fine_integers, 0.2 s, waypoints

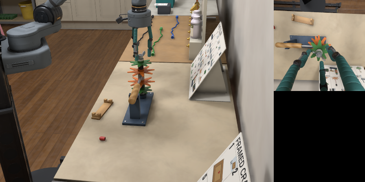R 540 -161 232, -1 1 -100, -25 97 1, 64. Base. Camera 43 -1511 792, 29 84 -46, 94 -35 -4
53973,-16111,23184,3996,-31100,-130,6422,0,0,0

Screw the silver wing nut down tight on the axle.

53958,-16270,23201,16714,-26535,-147,6424,2,-4,-4
